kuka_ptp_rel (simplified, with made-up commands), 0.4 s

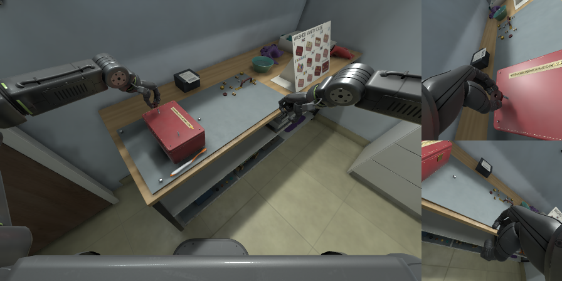R joints 120 67 -124 114 79 -47 32, 520 -263 944, 0 0 -100, 94 34 0, 15, tips 14 20 90, 14 58 91, 5 36 62, -8 34 55, -18 33 50. L joints 97 51 -101 91 80 -49 25, 618 225 926, 1 0 -100, -94 35 0, 18, tips 12 -22 105, 20 -53 106, 5 -53 105, -9 -35 48, -18 -34 43. Torso joints 649. Base. Head 0 52. Camera 129 -1 1312, 61 0 -79, 0 -100 0

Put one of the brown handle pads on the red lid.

R: PTP_REL {A1 0.00, A2 0.04, A3 0.00, A4 -0.01, A5 0.02, A6 0.01, A7 -0.05}
R: GRIP(14.4)
L: PTP_REL {A1 -0.12, A2 -0.12, A3 0.14, A4 -0.03, A5 0.01, A6 -0.01, A7 -0.14}
L: GRIP(3.6)
